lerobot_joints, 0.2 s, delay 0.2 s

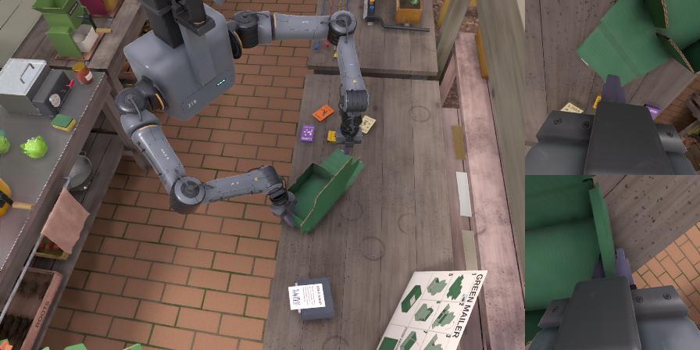R joints 73 16 -106 88 -56 -39 150, 520 -30 23, 43 4 -90, 9 -100 0, 14. L joints 86 50 -104 95 -73 -4 89, 488 316 105, 0 0 -100, -71 -71 -1, 0. Torso joints 517. Base. Camera 995 -475 1408, -43 31 -85, 69 72 -9
{"right_j1.pos": 72.8, "right_j2.pos": 15.7, "right_j3.pos": -106.2, "right_j4.pos": 87.6, "right_j5.pos": -55.6, "right_j6.pos": -38.7, "right_j7.pos": 150.2, "right_grip.pos": 15, "left_j1.pos": 86.0, "left_j2.pos": 50.5, "left_j3.pos": -104.0, "left_j4.pos": 94.7, "left_j5.pos": -73.2, "left_j6.pos": -4.2, "left_j7.pos": 88.9, "left_grip.pos": 0, "t1.pos": 517.1, "forward.pos": 0.0, "left.pos": 0.0, "turn_left.pos": 0.0}

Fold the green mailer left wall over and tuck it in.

{"right_j1.pos": 72.4, "right_j2.pos": 15.9, "right_j3.pos": -107.2, "right_j4.pos": 87.8, "right_j5.pos": -53.5, "right_j6.pos": -40.5, "right_j7.pos": 149.6, "right_grip.pos": 12, "left_j1.pos": 83.8, "left_j2.pos": 54.5, "left_j3.pos": -102.5, "left_j4.pos": 91.8, "left_j5.pos": -72.6, "left_j6.pos": -4.4, "left_j7.pos": 98.8, "left_grip.pos": 0, "t1.pos": 516.5, "forward.pos": 0.0, "left.pos": 0.0, "turn_left.pos": 0.0}
